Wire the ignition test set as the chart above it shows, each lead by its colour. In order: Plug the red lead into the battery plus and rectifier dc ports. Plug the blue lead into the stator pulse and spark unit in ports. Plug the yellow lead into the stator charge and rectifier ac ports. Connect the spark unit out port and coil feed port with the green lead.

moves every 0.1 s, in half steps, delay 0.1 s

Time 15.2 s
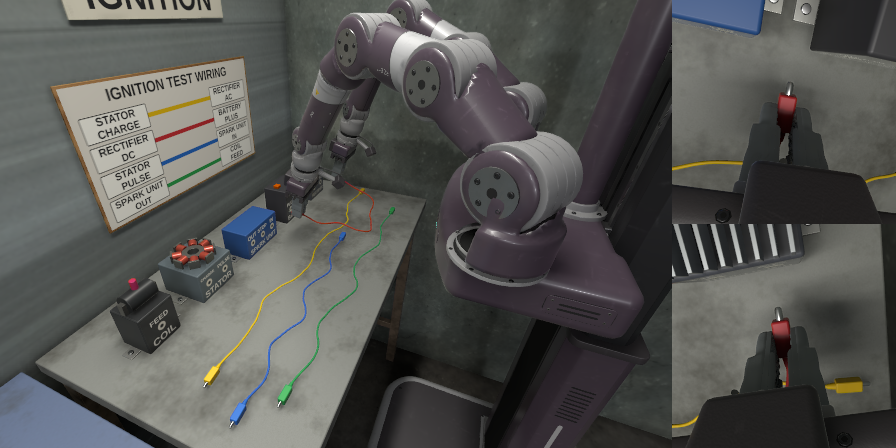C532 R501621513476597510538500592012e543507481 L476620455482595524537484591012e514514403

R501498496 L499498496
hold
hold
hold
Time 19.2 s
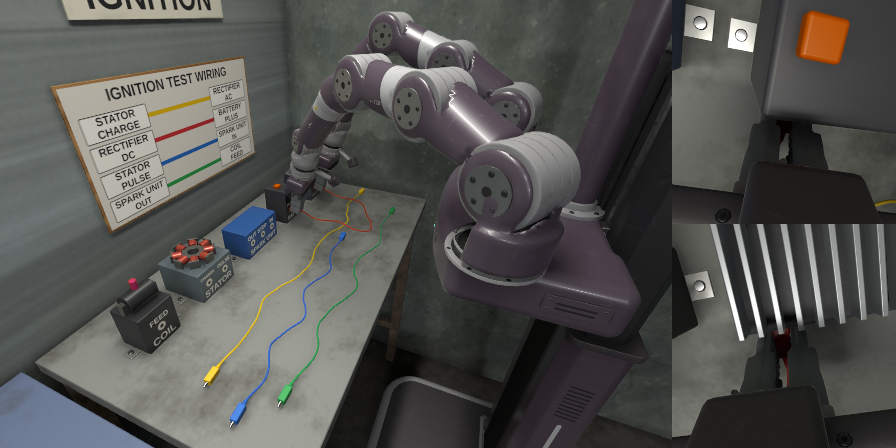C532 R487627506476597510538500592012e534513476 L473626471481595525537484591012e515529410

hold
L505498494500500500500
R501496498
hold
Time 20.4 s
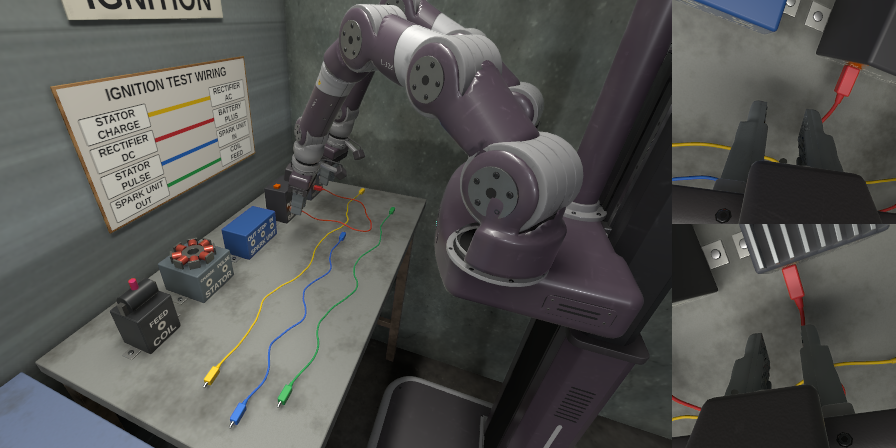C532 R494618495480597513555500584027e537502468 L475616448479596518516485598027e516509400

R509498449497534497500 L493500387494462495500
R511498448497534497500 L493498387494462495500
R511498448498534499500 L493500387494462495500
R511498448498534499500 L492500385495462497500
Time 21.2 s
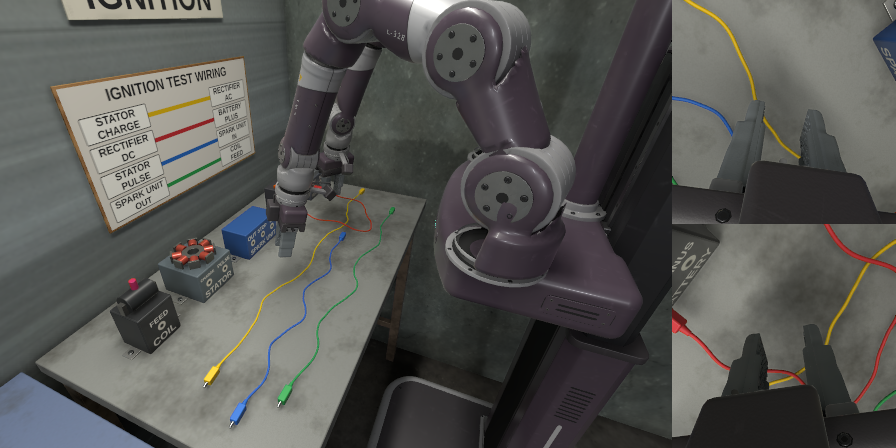C532 R498618474491598519588500547030e533499453 L472617401480598501462491592030e510499380

R512500450500534500500 L493500387494462500500
R512498450501534502500 L493498387494462500500
R510498451501534502500 L493498387494460500500
R512500450502534499503 L493500387494460500503
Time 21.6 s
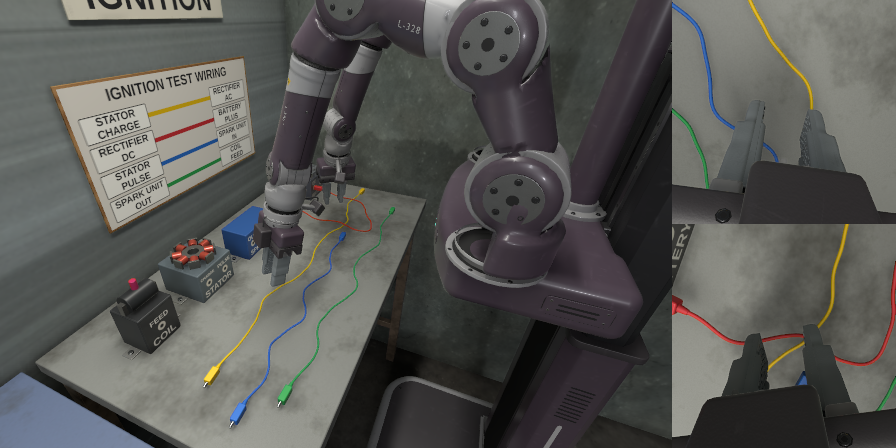C532 R500618464495598521597500523030e533498446 L470617378481598493438494578030e509498368

R512500450502534499500 L493500387494462500500
R510500451502534499500 L493498389492462500500
R511498453502534501500 L495498389492462500500
R513500452502534501503 L496498390492462500503
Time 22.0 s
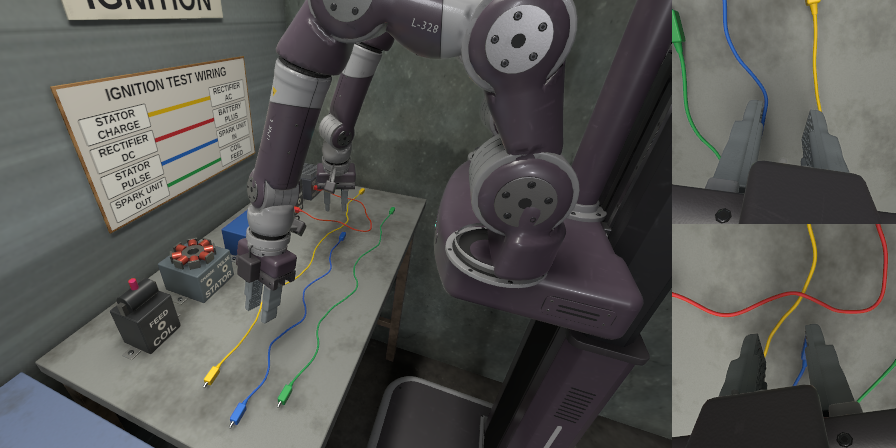C532 R502618453501597524600500498033e532499437 L468617354484597484419496558033e507499357

R511500455502532499500e500502481 L495498395493464498500e480504450
R510500457502528499500 L495498401493466498500e479504452
R507500467502522499500 L496498420494472500500
R506498477502516499500 L498498444496480499500
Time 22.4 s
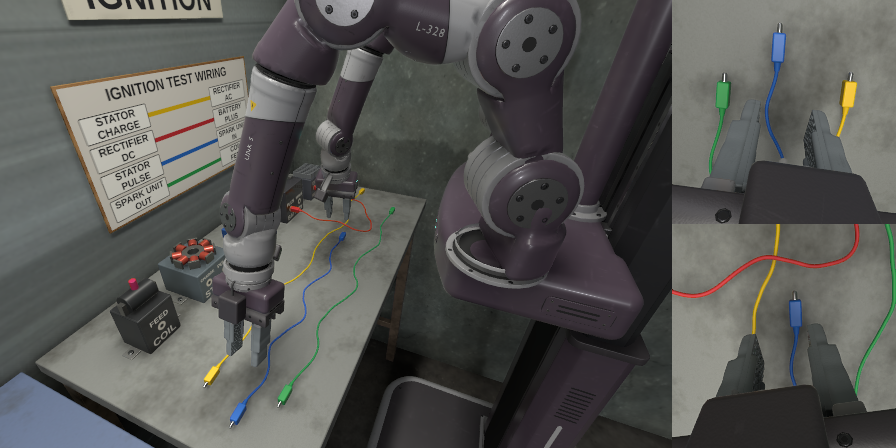C532 R503618445505597525598500479036e532500432 L467617336490597478408499539036e504499348

R505498490500508500500 L499498471496490499500
L501498489
hold
hold
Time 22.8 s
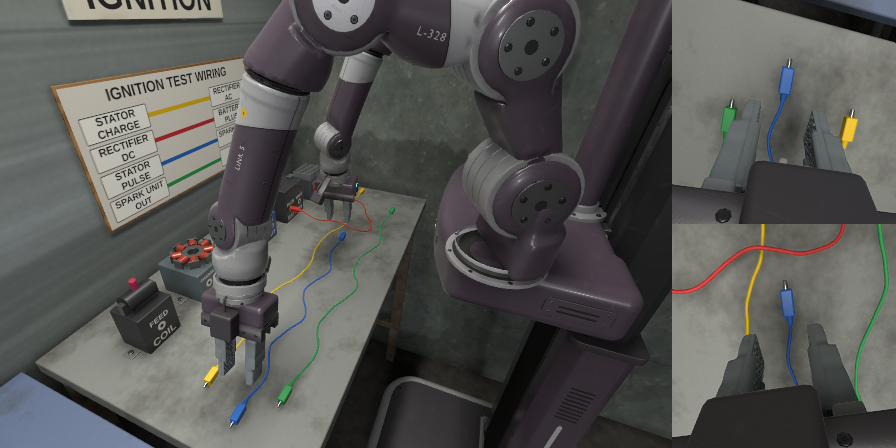C532 R504618443507597525596500473036e532500430 L466617330492597476406500533036e503500345

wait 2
L502498501
R505498503 L505496503
hold
R503498503 L503498503
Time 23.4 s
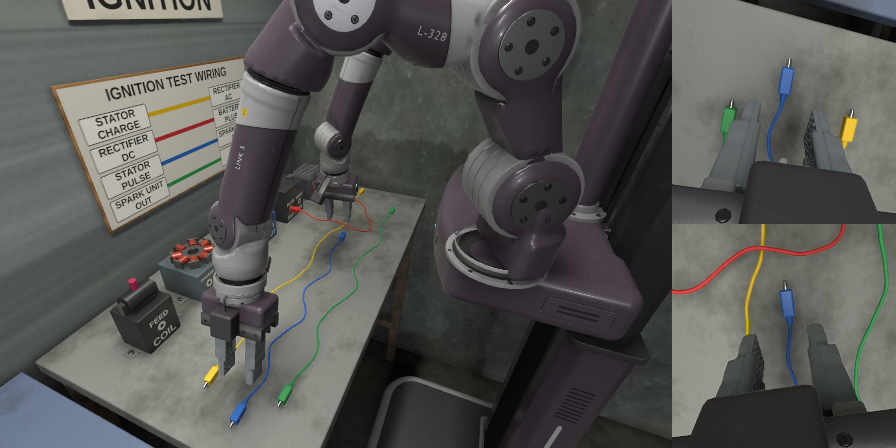C532 R504618443507597525596500473036e532500430 L466617330491597475406500533036e504500345

hold
hold
R504512505500502500500 L501510496
R507526508 L500524492500498500500
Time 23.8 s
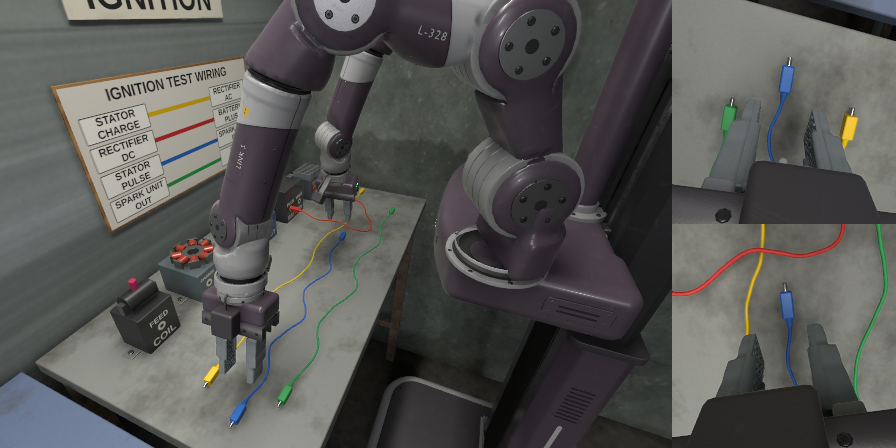C532 R504618443507597525596500473036e532501431 L466617330491597475406500533036e503501345

R510544514500504500500e469530509 L496542489e493516496
R510556518498506501500 L493554485e474548489
R509554514498506501500 L494554487
R507546508 L498546492501498502500
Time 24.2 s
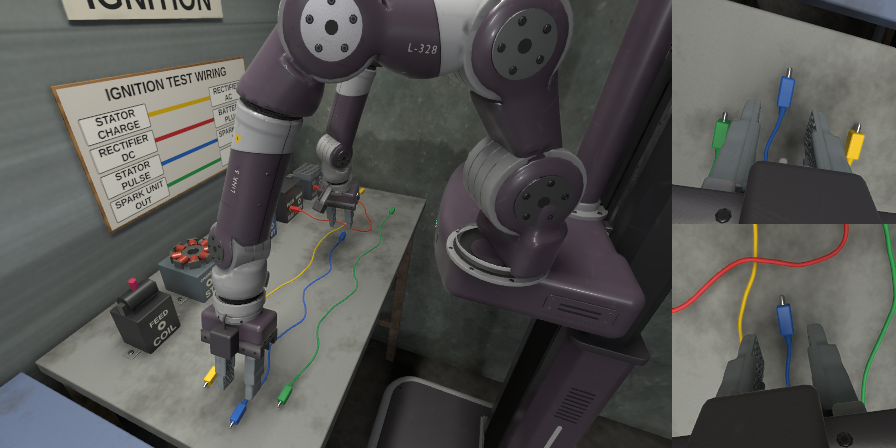C532 R505629446508597524595499470036e526509433 L465627327492597475405501532036e498510343

R505532503 L501532498
R504524501 L504524501
R502512499
R502504501 L502502501
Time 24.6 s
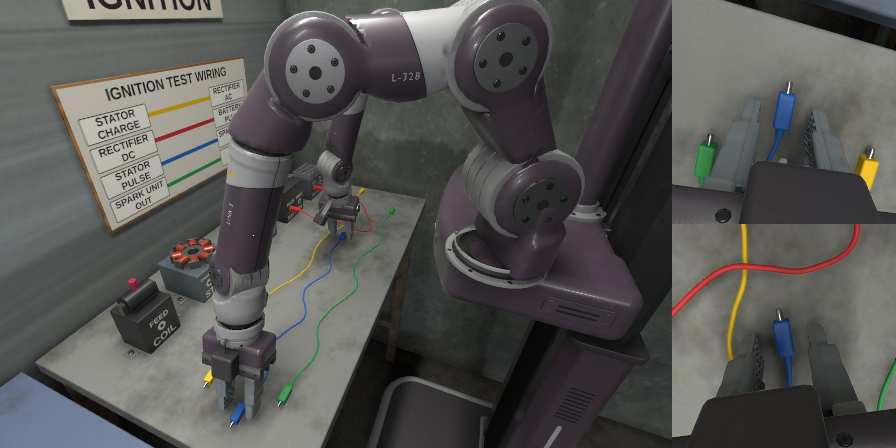C532 R506635447508597524595500469036e524513433 L465634327492597476405500531036e497515342

hold
R502498501500500500464 L502498501500500500464
hold
hold
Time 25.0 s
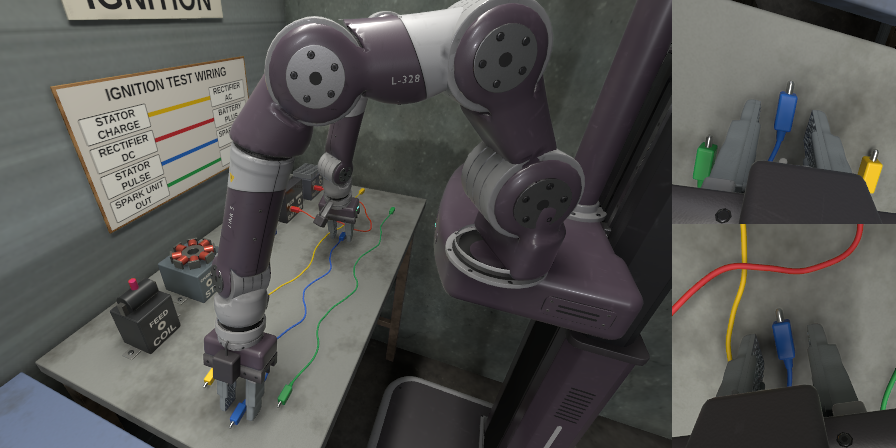C532 R506635447508597524595500469036e524513433 L465634327492597476405500531027e497515342

hold
hold
hold
R501484502500498500500 L499482504500504500500
R499466502500494500500 L497460511500508500500
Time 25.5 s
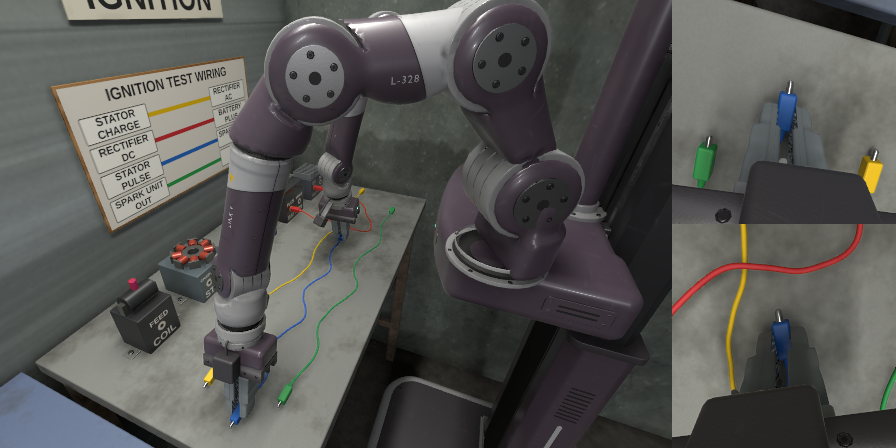C532 R506634447508597524595500470012e524513433 L465633327492597476405500533012e497514342

R494442502501488502500 L496434520500516500500
R490426503501480502500 L496418528500522500500
R487424504500474500500 L497420537502530499500
R483434505498470499500 L494438542505534496500
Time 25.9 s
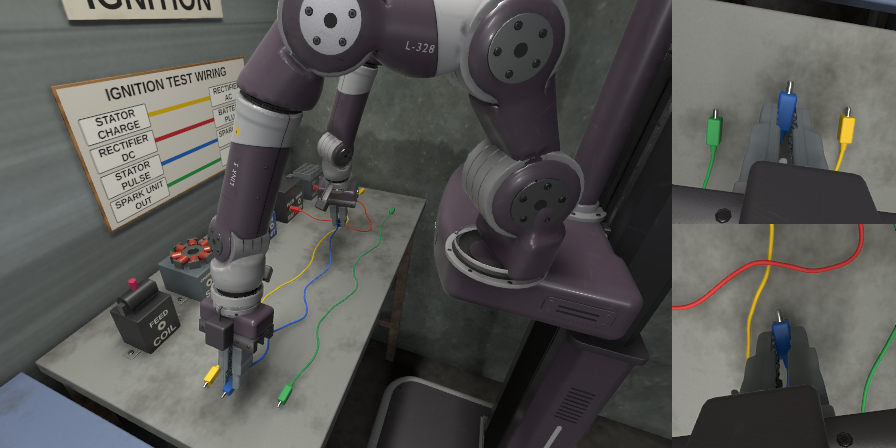C532 R503620447504597525599501483012e530501433 L463618333487597478412499547012e502501346

R481458506498466499500 L491464545505538494500
R483482505498466499500 L493486546505538494500
R482496503496466501500 L495498545507538496500
R484500501496466501500 L497502545507536496500
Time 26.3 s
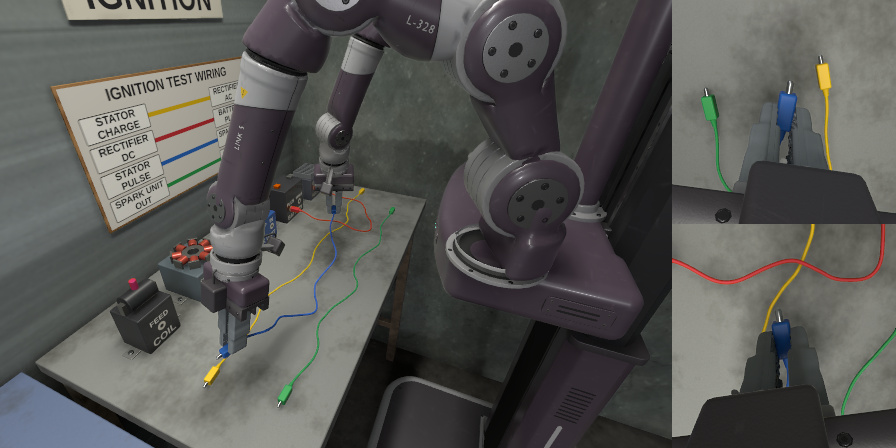C532 R499615448498597523600500509012e533497434 L461614342486598485428500570012e502496349

R486502502496466499500 L497502545505536494500
R484502503498466499500 L495502545505538494500
R484502503498466501500 L498504547505538494500
R484502501498466501500 L497502545503538497500
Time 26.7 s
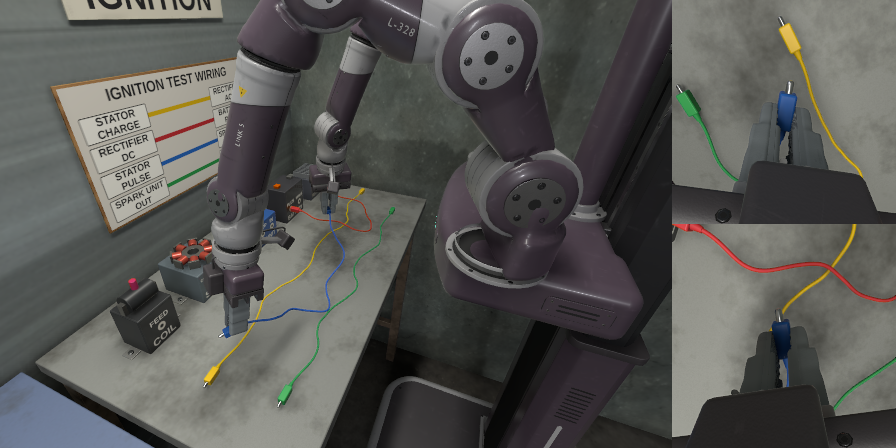C532 R495616448493598520594500534012e532497436 L460614352487599492450500587012e500496353

R486502502498466501500 L497502545503538497500
R486502502498466501500 L497502545502538499500
R484502503500466500500 L495502545500538500500
R484502503501466502500 L495500544501536502500
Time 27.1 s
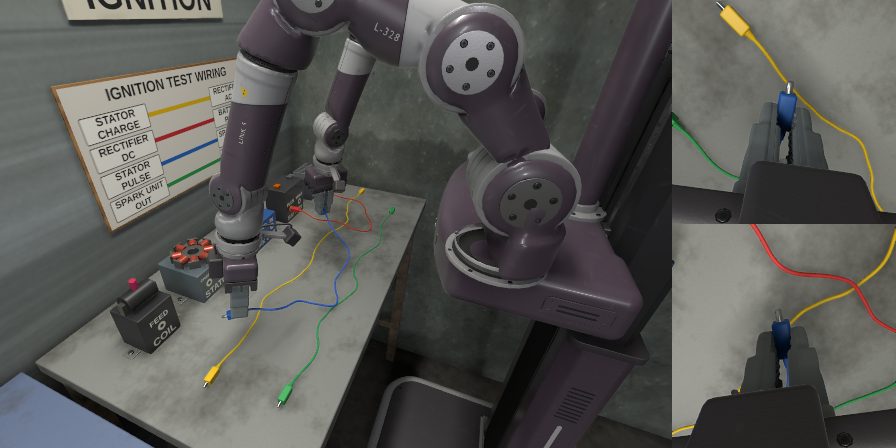C532 R491616449489598517583500556012e531498437 L459615362486599496476500597012e498497357

R484500503501464502500 L495502544501536504500
R484500501502464501500 L495502544502538506500
R485502500503466503500 L495500544500538506500
R484502503503466503500 L495500544500536508500
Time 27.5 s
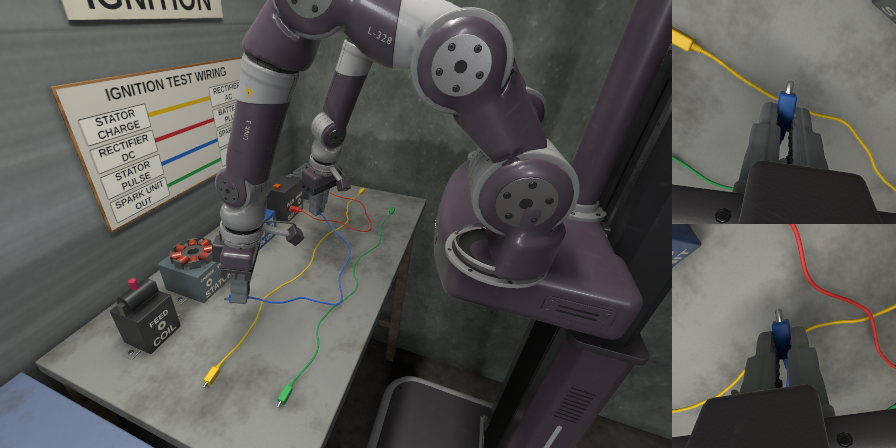C532 R487617449483598515565500576012e530499438 L457616371483598501504500600012e498498362

R484502503501466504500 L495502544503536510500
R482502503502468506500 L493502544503536510500
R473508508502470506500 L482506545502534508500
R462512512501474504500 L472512546502530508500
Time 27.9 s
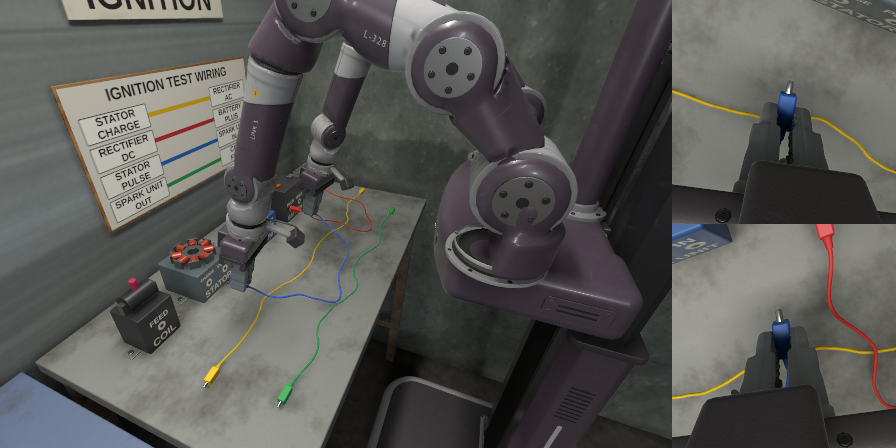C532 R483618450477597511544500590012e529501440 L454617380477597507530500595012e498499366

R460512514501486502500 L467514537502518506500
R469510514501494502500 L469512522501508502500
R483504507 L482506510
hold
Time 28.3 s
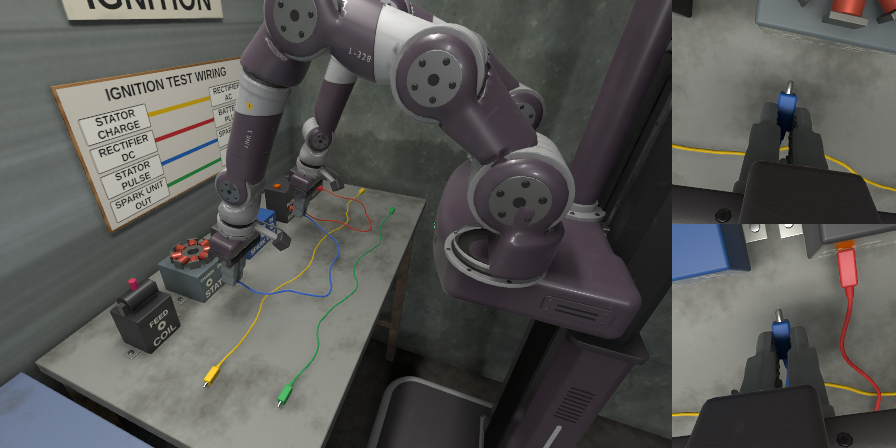C532 R476621452476597509538500592012e525505442 L448620386477597510538500592012e495504368

hold
hold
hold
R493506490 L502504514
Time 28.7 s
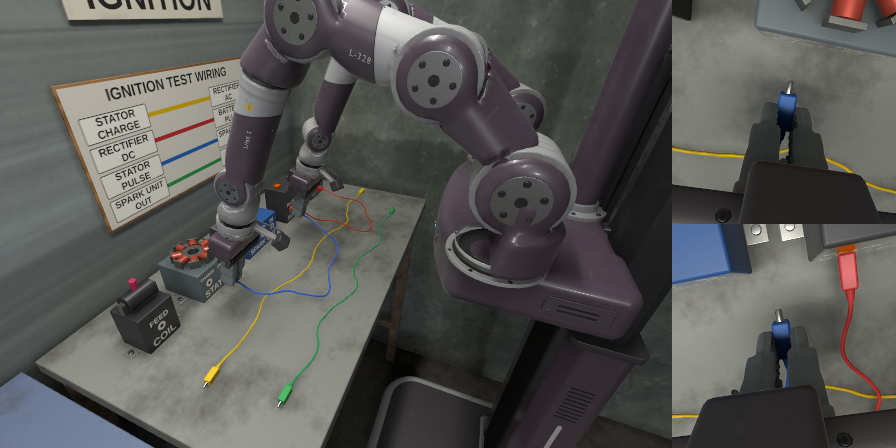C532 R476621452476596510538500592012e525504442 L448620386476597510538500592012e495504368

R484512476 L507510529
R479518465 L510518541
R476520461500500500500 L510520545502500501500
R472516469 L503516543
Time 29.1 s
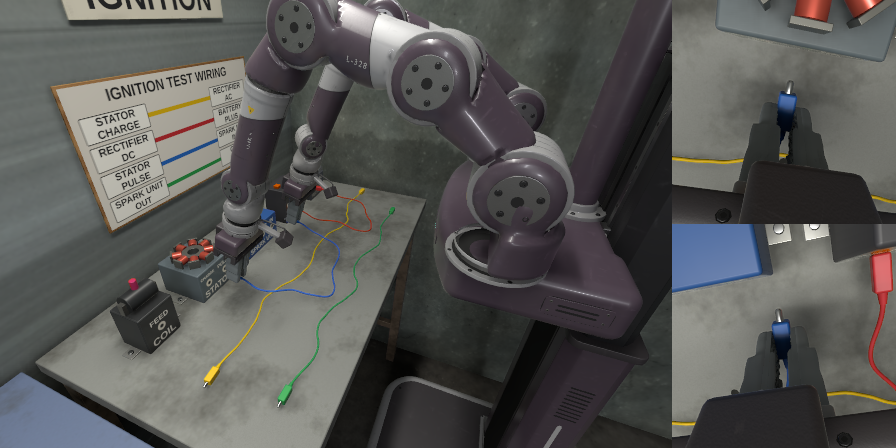C532 R471625446476597510538500592012e522509438 L449623394476597510538500592012e495508373

R473512479 L497512537
R477506492 L489506526500500500500
R480502502 L486502515
R483500507 L485500507
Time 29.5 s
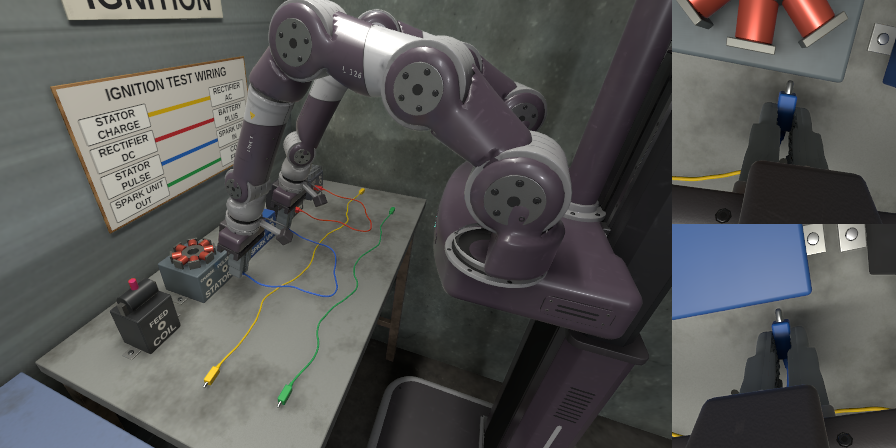C532 R465627443476597510538500592012e520514436 L447626400476597510538500592012e494511377

R486498509 L485498505501500502500
R486496509502500501500 L485496507501500504500
R480494510504500505500 L480494508
R474494510502500508500 L474494512504500507500
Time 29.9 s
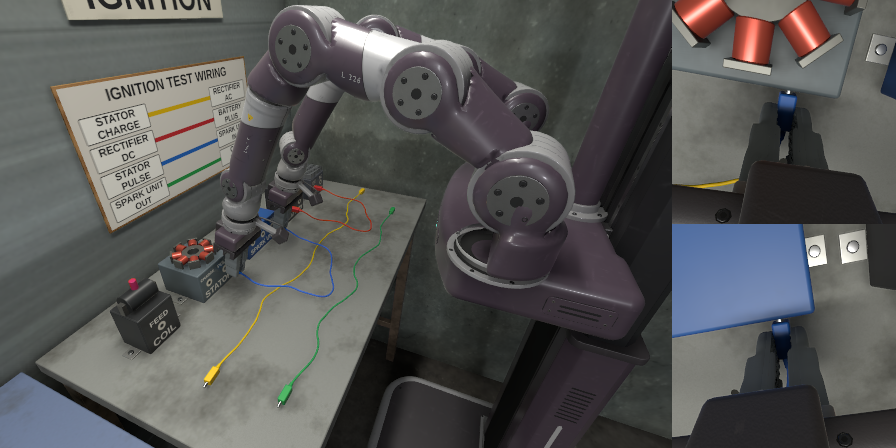C532 R464627444477597511538499593012e519516437 L445626400477597510538500592012e493513377

R467494514501500510500 L467494514
R463492516504500511500 L463494516504500511500
R459492517504500511500 L457492517
R459492517 L457492517506500513500
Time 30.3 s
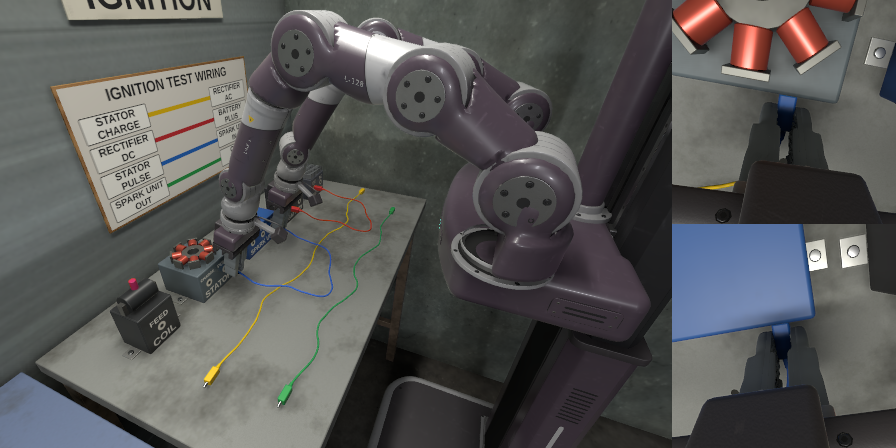C532 R463627445476597510538499593012e518517437 L445626400476597510538500592012e493515377

hold
hold
hold
R478494509502500508500 L476494510502498508500
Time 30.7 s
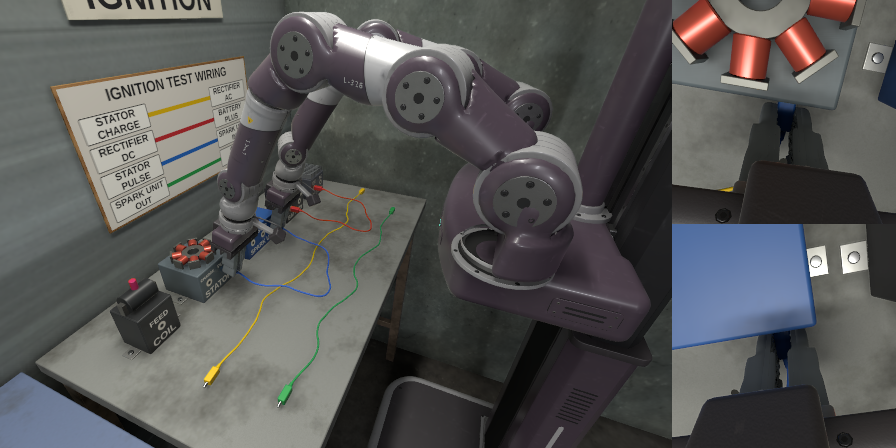C532 R462627445476597510538499593012e518517438 L444626401476597510539500592012e492515377

R489494505502500506500 L487494506502498506500
R498498501501500504500 L498496501501498504500
R508498498501500502500 L508496498500498500500
R510500497498500501500 L510496497
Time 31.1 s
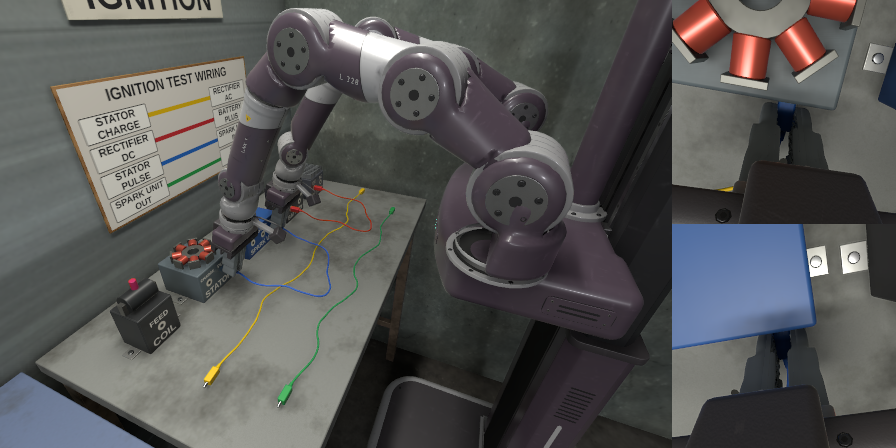C532 R462627445476597510538499593012e519516437 L444626401476597510538500592012e493513377

hold
hold
hold
R506496498500500500500 L504496499500500500500 B500500500
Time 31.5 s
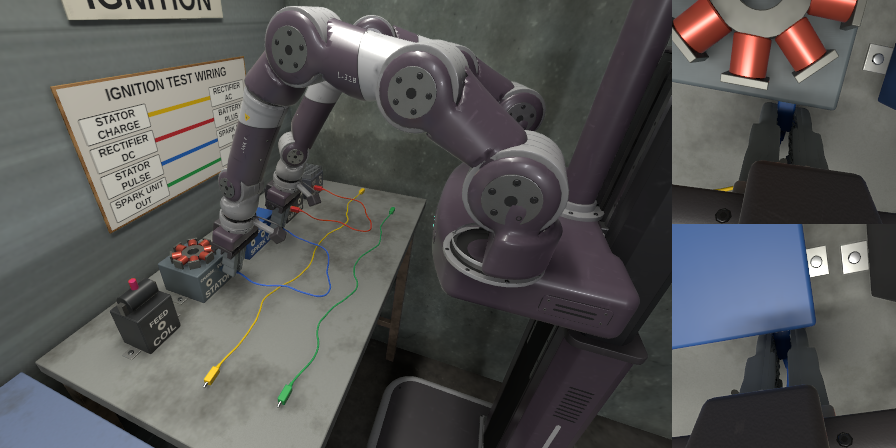C532 R462627445475596510538500593012e519515437 L444626401475596510538500593012e493512377

hold
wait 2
R504498499
hold
hold
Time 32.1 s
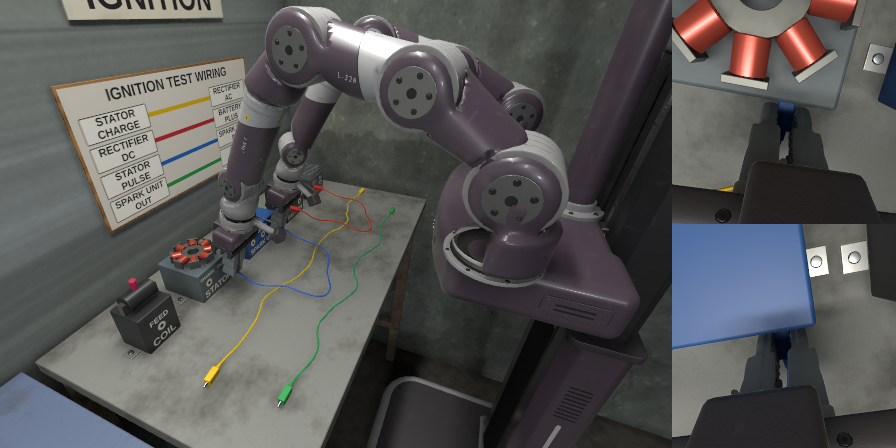C532 R462627445475596510538500593012e519515437 L444626401476596510538500593012e493513377

hold
R504498499500500500515 L504498499500500500515
hold
hold
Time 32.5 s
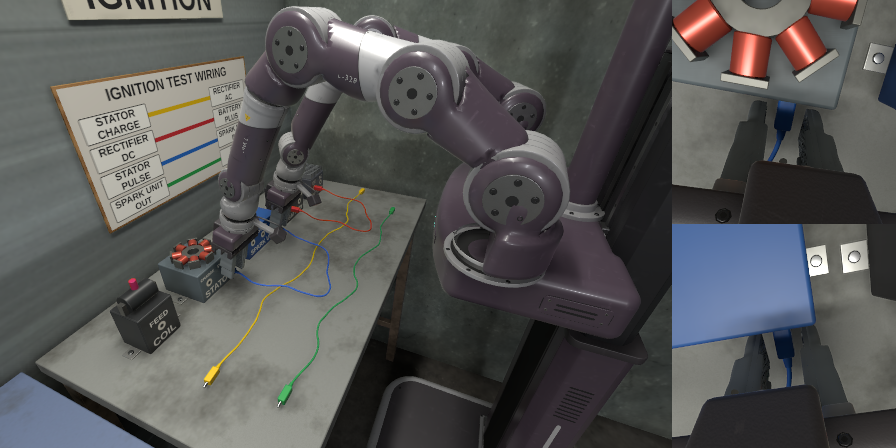C532 R463627445475596510538500593027e519515437 L444626401476597510538500593027e493513377

hold
R502494499 L502494499
R511482496 L511480496
R524468495499502498500 L520466492500498500500
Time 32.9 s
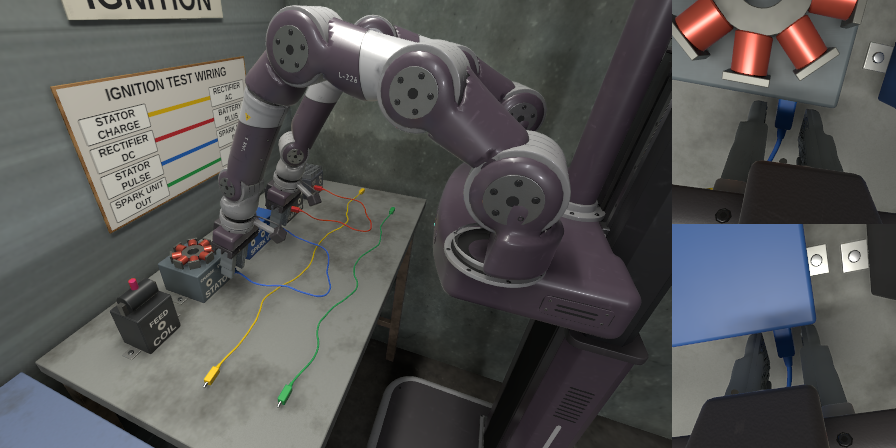C532 R463626445475596510538500593027e520514437 L445624400476597510538500593027e494511377

R537454503499510498500 L526452482500492500500
R543450518500518500500 L523450472500484500500
R545470537500526500500 L514468464499474498500
R545490551499534498500 L505490461499466498500
